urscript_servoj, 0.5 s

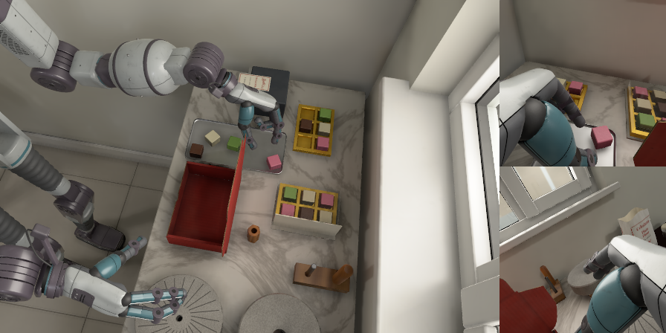R joints -3 15 -12 131 9 -43 68, 544 -72 971, 47 73 -50, 87 -48 11, 119, tips 21 -14 152, 30 130 154, 6 130 155. L joints 6 12 14 115 18 -64 45, 611 354 865, 37 -43 -82, -76 -65 0, 22, tips 21 -29 153, 22 -87 155, 9 -54 93. Torso joints 553. Base. Camera 749 -189 1792, -14 44 -89, 92 38 5
servoj([-0.0570, 0.2578, -0.2090, 2.2821, 0.1642, -0.7478, 1.1922]) # right
rq_move(0) # right
set_thumb([0.021, -0.014, 0.152]) # right
set_index([0.030, 0.130, 0.154]) # right
set_middle([0.006, 0.130, 0.155]) # right
servoj([0.0988, 0.2093, 0.2482, 2.0023, 0.3093, -1.1097, 0.7788]) # left
rq_move(208) # left
set_thumb([0.021, -0.029, 0.153]) # left
set_index([0.022, -0.087, 0.155]) # left
set_middle([0.009, -0.054, 0.093]) # left
set_torso([0.553])
set_base([0.000, 0.000, 0.0000])

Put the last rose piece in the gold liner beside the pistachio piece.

servoj([-0.0559, 0.2572, -0.2093, 2.2823, 0.1637, -0.7485, 1.1921]) # right
servoj([0.1262, 0.2442, 0.1904, 1.9540, 0.2900, -1.0804, 0.8348]) # left
rq_move(202) # left
set_thumb([0.021, -0.027, 0.153]) # left
set_index([0.021, -0.089, 0.155]) # left
set_middle([0.009, -0.055, 0.093]) # left
